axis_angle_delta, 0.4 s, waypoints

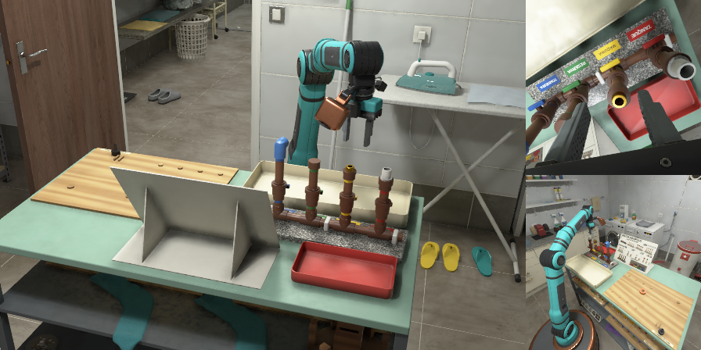R 459 567 1165, -1 0 -100, -21 98 0, 51. Base. Camera 1664 1472 1811, -61 -65 -46, -73 68 2

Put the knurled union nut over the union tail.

position: 3.0 -11.7 -2.1; rotation: -0.02 -0.05 1.00 9.1; gripper: 6.4
base: 0.0 0.0 0.0
